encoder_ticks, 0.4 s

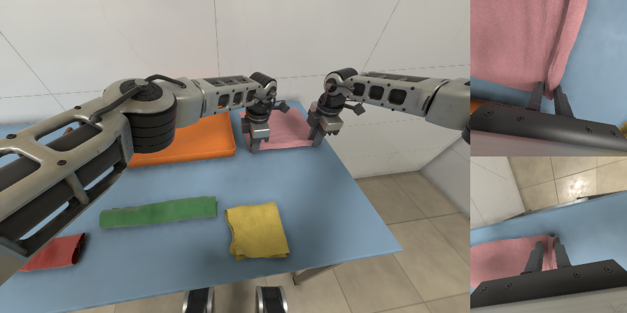R joints 85 34 -103 60 -86 73 -72, 569 -269 13, 2 0 -100, -99 -14 -2, 22. L joints 83 -14 -107 33 -81 76 -34, 539 -62 13, 2 0 -100, -99 -15 -2, 22. Torso joints 352. Base. Head 0 49. Camera 118 0 442, 66 0 -75, 0 -100 0
3017,2433,871,2730,1071,2878,1226,22,2998,1884,826,2425,1126,2909,1664,22,352,0,0,2048,2048,2602

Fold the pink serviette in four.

3012,2426,872,2716,1073,2878,1219,22,2991,1877,826,2407,1127,2910,1653,22,351,0,0,2048,2047,2602
